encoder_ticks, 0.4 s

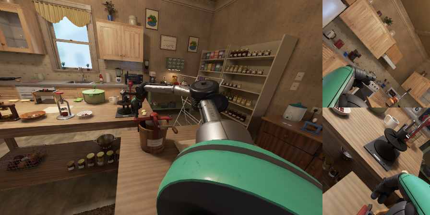R joints -32 114 26 73 93 -51 34, 548 -582 1079, -1 0 -100, 86 -52 -1, 46, tips 15 16 125, 24 77 125, 6 77 125, -10 41 64, -21 40 58. L joints 17 -4 13 135 14 -45 67, 530 255 1244, 83 -54 9, -51 -82 -25, 96, tips 15 12 123, 21 -106 124, 4 -106 125, -13 -107 122, -28 -104 102. Torso joints 284. Base. Head -60 18. Camera 80 -81 1387, 45 -82 -35, -86 -50 7
1682,3347,2340,2881,3102,1465,2429,46,15,16,125,24,77,125,6,77,125,-10,41,64,-21,40,58,2240,1997,2194,3581,2202,1540,2806,96,15,12,123,21,-106,124,4,-106,125,-13,-107,122,-28,-104,102,284,0,0,2048,1365,2256

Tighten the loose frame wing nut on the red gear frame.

1613,3272,2469,2828,3333,1486,1646,46,15,17,125,24,76,125,6,78,125,-10,41,66,-21,40,59,2239,1996,2194,3582,2200,1540,2806,96,15,12,123,21,-106,124,4,-106,125,-13,-107,122,-28,-104,102,284,0,0,2048,1366,2257
